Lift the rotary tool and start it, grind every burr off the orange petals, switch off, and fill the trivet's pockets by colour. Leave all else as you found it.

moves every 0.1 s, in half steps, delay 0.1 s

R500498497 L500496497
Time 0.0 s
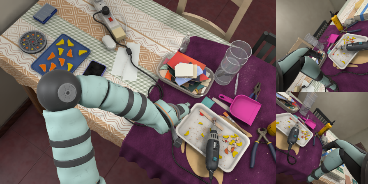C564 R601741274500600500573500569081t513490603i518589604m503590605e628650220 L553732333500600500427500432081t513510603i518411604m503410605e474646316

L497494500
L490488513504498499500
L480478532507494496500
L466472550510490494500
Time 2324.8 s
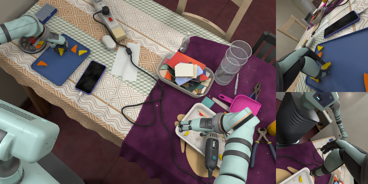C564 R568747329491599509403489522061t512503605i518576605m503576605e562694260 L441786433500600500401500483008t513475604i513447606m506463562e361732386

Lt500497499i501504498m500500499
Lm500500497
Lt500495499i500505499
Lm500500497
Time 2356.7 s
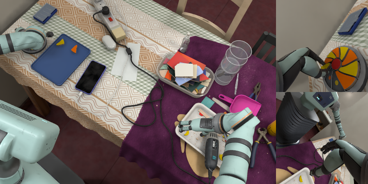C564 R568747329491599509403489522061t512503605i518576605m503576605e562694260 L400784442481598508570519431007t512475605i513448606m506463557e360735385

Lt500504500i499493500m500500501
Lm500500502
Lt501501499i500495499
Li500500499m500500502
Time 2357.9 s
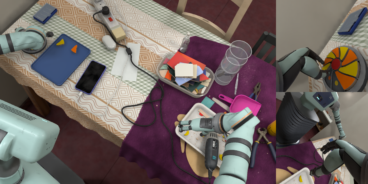C564 R568747329491599509403489522061t512503605i518576605m503576605e562694260 L400784442481598508570519431012t513478605i512443605m506463562e360735385

L499462498
L499458498
L497470497
hold
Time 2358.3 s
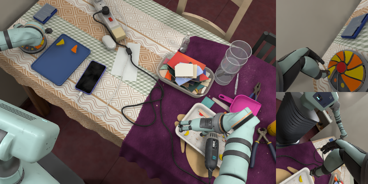C564 R568747329491599509403489522061t512503605i518576605m503576605e562694260 L400777442481598508570519431012t513478605i512443605m506463562e360731386

L499496498
hold
L502498499
L513498500499502498500
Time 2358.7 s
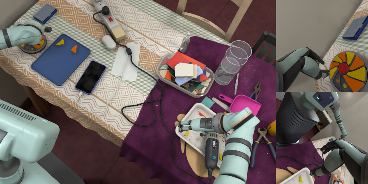C564 R568747329491599509403489522061t512503605i518576605m503576605e562694260 L400776442481598508570519431012t513478605i512443605m506463562e359730386

L531498500498504494500
L557500502498506491500
L580502505495508488500
L596502505494508487500
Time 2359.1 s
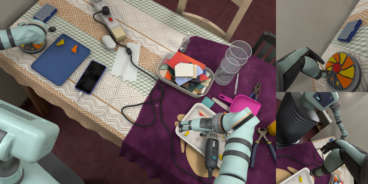C564 R568747329491599509403489522061t512503605i518576605m503576605e562694260 L410777443486599506568514429012t513478605i512443605m506463562e367734388

L600502504494508487500
L596502505494510487500
L589502506494510487500
L565500503497506490500
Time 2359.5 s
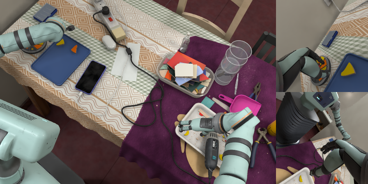C564 R568747329491599509403489522061t512503605i518576605m503576605e562694260 L429778444494600502565505424012t513478605i512443605m506463562e380738391

L541498499499504493500
L517498499
hold
L499496498
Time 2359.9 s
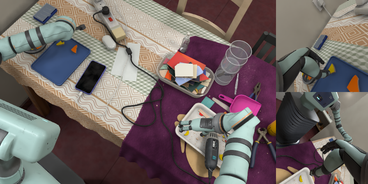C564 R568747329491599509403489522061t512503605i518576605m503576605e562694260 L440778445500600500563500422012t513478605i512443605m506463562e387740392

hold
L499498498
L497510497
L496520495
L496526495
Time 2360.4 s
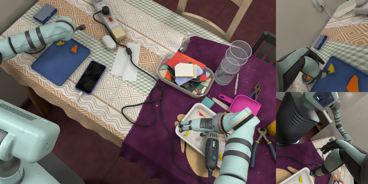C564 R568747329491599509403489522061t512503605i518576605m503576605e562694260 L440780445500600500563500422012t513478605i512443605m506463562e387741392

L497526497
L497520497499500498500
L497512497
hold
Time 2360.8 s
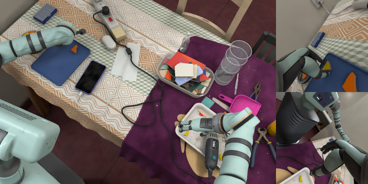C564 R568747329491599509403489522061t512503605i518576605m503576605e562694260 L439786444500600500563500422012t513478605i512443605m506463562e387743391

L500498497
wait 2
Lt500497500i500502500
Lt500495500i500504500
Lt500494500
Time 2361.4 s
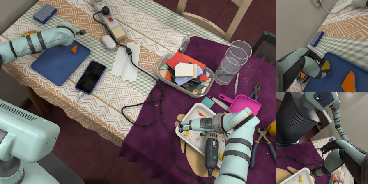C564 R568747329491599509403489522061t512503605i518576605m503576605e562694260 L440786444500600500563499422010t512476605i513444605m506463562e387743391

Lt500494499i500504500
Lt500497499i500501500
Lt501495499i501505499m500500499
Lt501496499i501504499m500500497
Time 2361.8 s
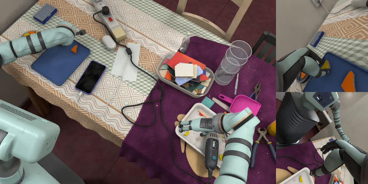C564 R568747329491599509403489522061t512503605i518576605m503576605e562694260 L440786444500600500563500422007t512474605i513446605m506463562e387743391

Lt501495499i501505499
Lm500500497
hold
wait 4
L499488498
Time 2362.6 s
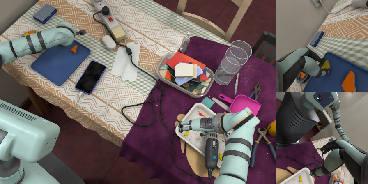C564 R568747329491599509403489522061t512503605i518576605m503576605e562694260 L440786444500600500563500422007t513474605i513446605m506463558e387743391

L499476498
L499462498
L499458498
L497472497
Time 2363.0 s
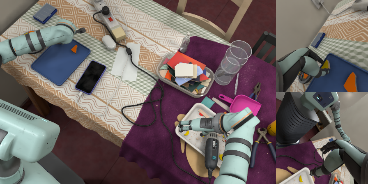C564 R568747329491599509403489522061t512503605i518576605m503576605e562694260 L440782444500600500563500422006t513474605i513446605m506463558e387742391

L497488497
L499496498
hold
L499496498500502500500
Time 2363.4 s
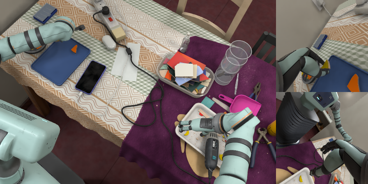C564 R568747329491599509403489522061t512503605i518576605m503576605e562694260 L439779444500600500563499422006t513474605i513446605m506463558e387740392

L493496495503510500500
L485496492504520499500
L474496491503534497500
L468496490505546496500
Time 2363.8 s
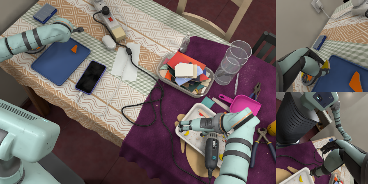C564 R568747329491599509403489522061t512503605i518576605m503576605e562694260 L438779444500600501556501417006t513474605i513446605m506463558e383740391

L464496489506552495500
L464496489506552495500
L464496489505552496500
L466496487505554496500
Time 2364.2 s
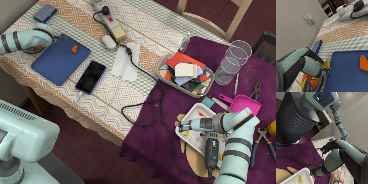C564 R568747329491599509403489522061t512503605i518576605m503576605e562694260 L431779442504600505522504403006t513474605i513446605m506463558e365736387

L466496487507554496500
L464496489507552496500m500500499
L465496490505552496500
L467496489505554496500
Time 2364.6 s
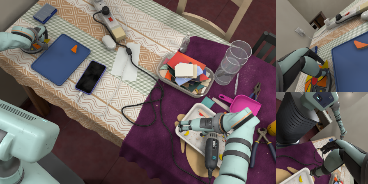C564 R568747329491599509403489522061t512503605i518576605m503576605e562694260 L424779440509599507482508402006t513474605i513446605m506463558e349726380

L466496487506554495500
L467496489505552493500
L473494489503544495500
L478494490503536497500
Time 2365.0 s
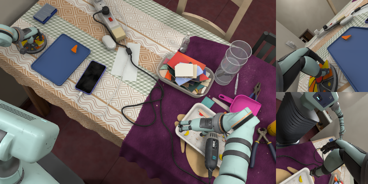C564 R568747329491599509403489522061t512503605i518576605m503576605e562694260 L416779437515599506442513420006t513474605i513446605m506463557e342706375

L478494493504532499500e504474499
L476498494506536498500e483528486
L475502492505540496500e464584473
L475508489505534496500e471592475
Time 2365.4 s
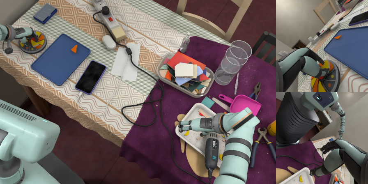C564 R568747329491599509403489522061t512503605i518576605m503576605e562694260 L412779437517598505426516435006t513474605i513446605m506463557e341704374

L485522492503520497500e489568483
L497518497502508499500e500538497
L502508496e503520500
L499506496e504510505
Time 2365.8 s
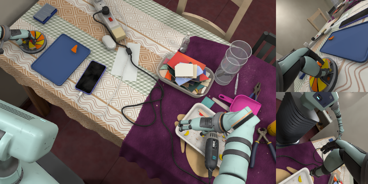C564 R568747329491599509403489522061t512503605i518576605m503576605e562694260 L408783435520598504416519449006t513474605i513446605m506463557e337720369

hold
hold
L500496497
hold
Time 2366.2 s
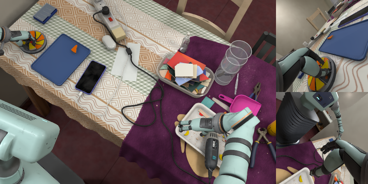C564 R568747329491599509403489522061t512503605i518576605m503576605e562694260 L408783436520598504416519449006t513474605i513446605m506463557e337719369

L499498498500502500500
L496502498
hold
hold
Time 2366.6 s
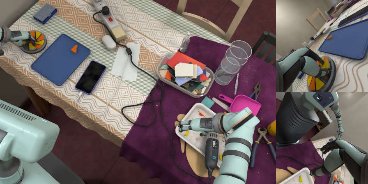C564 R568747329491599509403489522061t512503605i518576605m503576605e562694260 L408784436520598504416519450006t513474605i513446605m506463557e337721369

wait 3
L500496497
hold
hold
Lt500496499i500504499
Lt500498500i500502500
Lt500501500i500499500
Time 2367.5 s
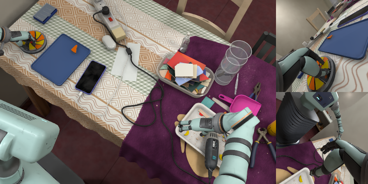C564 R568747329491599509403489522061t512503605i518576605m503576605e562694260 L408784436520598504416519450007t513474605i513446605m506463557e337721369

Lt500501500
Lt500502500i500498500
Lt500502500i500498500
Lt500502500i500498500
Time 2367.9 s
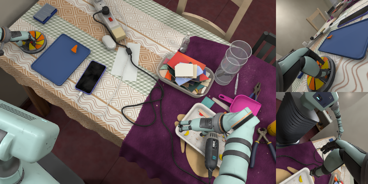C564 R568747329491599509403489522061t512503605i518576605m503576605e562694260 L408784436520598504416519450009t512476605i513444606m506463557e337721369

Lt500502500i500499500m500500502
Lm500500504
Li500501500
Lm499501503
Lm499500502
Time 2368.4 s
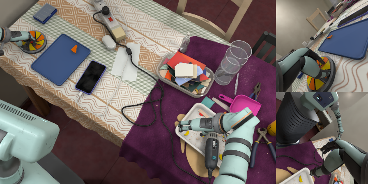C564 R568747329491599509403489522061t512503605i518576605m503576605e562694260 L408784436520598504416519450011t512478605i513443606m505464561e337721369

hold
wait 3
L500486497
L500472497
L500460497
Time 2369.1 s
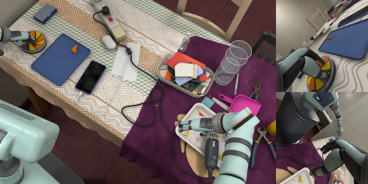C564 R568747329491599509403489522061t512503605i518576605m503576605e562694260 L408782435520598504416519450012t512478605i513444606m505464562e337719369

L497458497
L497470497
hold
hold
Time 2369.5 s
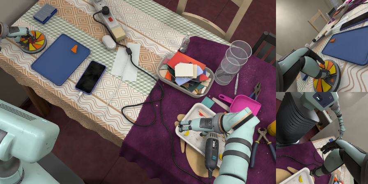C564 R568747329491599509403489522061t512503605i518576605m503576605e562694260 L408776435520598504416519450012t512478605i513444606m505464562e336715369

hold
L500506503499500511500
L498516507495500522500
L496520508494500526500
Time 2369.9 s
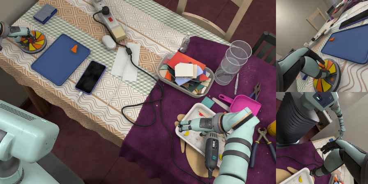C564 R568747329491599509403489522061t512503605i518576605m503576605e562694260 L408778436512599502414511450012t512478605i513444606m505464562e339712372

L495520507495500525500
L495514504499498514500
L499510498
L499504496501500502500
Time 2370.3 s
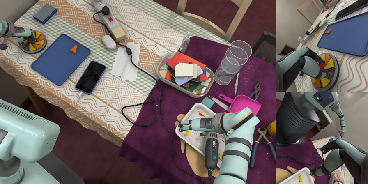C564 R568747329491599509403489522061t512503605i518576605m503576605e563694260 L407782438500600500414500449012t512478605i513444606m505464562e342711375

hold
hold
hold
L497498497
L495498497
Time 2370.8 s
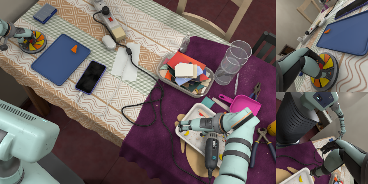C564 R568747329491599509403489522061t512503605i518576605m503576605e562694260 L407783438500600500414500449012t512478605i513444606m505464562e342711375

L493498495
L495498494
L495498494i499500499
L495498494
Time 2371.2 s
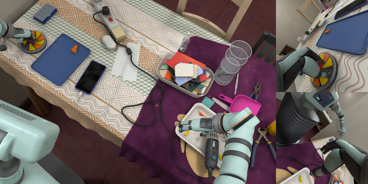C564 R568747329491599509403489522061t512503605i518576605m503576605e563694260 L406783437500600500414500449012t512478605i513443605m505464562e342710375

L496498493
L496496493
hold
Li500500501
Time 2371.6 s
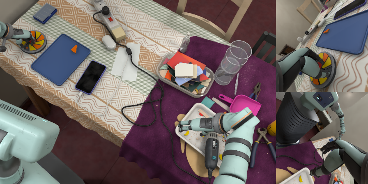C564 R568747329491599509403489522061t512503605i518576605m503576605e562694260 L405783436500600500414500449012t512478605i512444605m505463562e342709375

hold
hold
L502488499
L504478499
L511468501
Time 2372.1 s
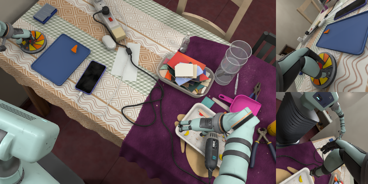C564 R568747329491599509403489522061t512503605i518576605m503576605e562694260 L406781436500600500414500449012t512478605i513443606m505463562e342708375

L518464503
L511474501
L503488497
hold
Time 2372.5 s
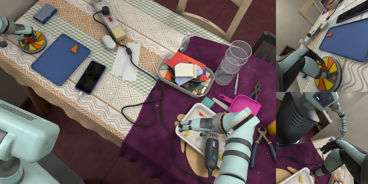C564 R568747329491599509403489522061t512503605i518576605m503576605e563694260 L409777437500600500414500449012t512478605i513443606m505463562e343706375

hold
L512498498500506500500
L529498497500516500500
L553498497500528500500
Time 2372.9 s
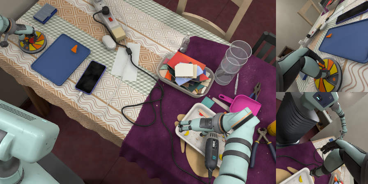C564 R568747329491599509403489522061t512503605i518576605m503576605e563694260 L411777437500600500412500452012t512478605i513443606m505463562e343707376

L574500498500538500500
L590500497500546500500
L595500498500548500500
L598498498500550500500
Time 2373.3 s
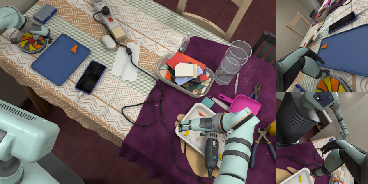C564 R568747329491599509403489522061t512503605i518576605m503576605e562694260 L428778437500600500402499480012t512478605i513443606m505463562e351722382

L598498495502550499500
L593498495502548499500
L583498495500542500500
L561496498500530500500
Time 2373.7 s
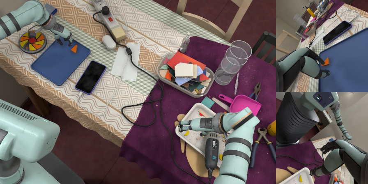C564 R568747329491599509403489522061t512503605i518576605m503576605e562694260 L451778436500600500402500521012t512478605i513443606m505463562e377733392

L537496497502520499500
L516496497
hold
hold
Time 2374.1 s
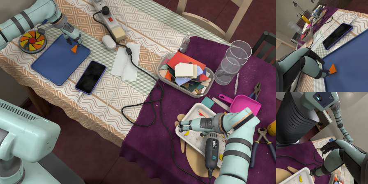C564 R568747329491599509403489522061t512503605i518576605m503576605e563694260 L456778436500600500405500530012t512478605i513443606m505463562e384734394

L499498498500500500500
hold
hold
L497508497
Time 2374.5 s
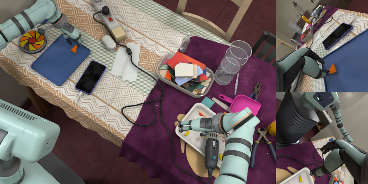C564 R568747329491599509403489522061t512503605i518576605m503576605e563694260 L456778437500600500405500530012t512478605i513443606m505463562e384734394

L495522497
L496528498
L496526498
L496520498
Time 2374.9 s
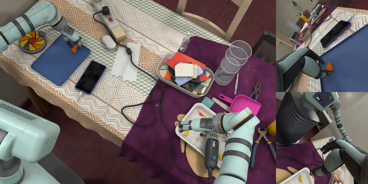C564 R568747329491599509403489522061t512503605i518576605m503576605e563694260 L455784437500600500405500530012t512478605i513443606m505463562e384736393

L499512498
hold
hold
Lt500500499
hold
